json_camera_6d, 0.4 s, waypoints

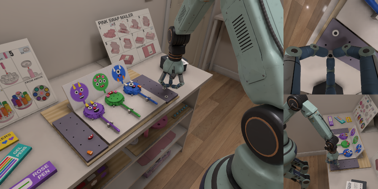R 136 -38 923, -4 79 62, -78 -41 47, 11, tips 0 -15 132, 12 6 132, -12 6 132. Base. Camera 606, 4 -78 -62
{"arm": {"position": [0.136, -0.038, 0.923], "rotation": [-0.623, 0.463, -0.631, -0.781, -0.411, 0.470], "gripper": 0.011, "thumb": [0.000, -0.015, 0.132], "index": [0.012, 0.006, 0.132], "middle": [-0.012, 0.006, 0.132]}, "base": [0.000, 0.000, 0.000]}

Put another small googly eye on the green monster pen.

{"arm": {"position": [-0.014, -0.023, 0.875], "rotation": [-0.623, 0.465, -0.629, -0.781, -0.407, 0.473], "gripper": 0.000, "thumb": [0.000, -0.011, 0.130], "index": [0.005, 0.003, 0.128], "middle": [-0.006, 0.003, 0.128]}, "base": [0.000, 0.000, 0.000]}
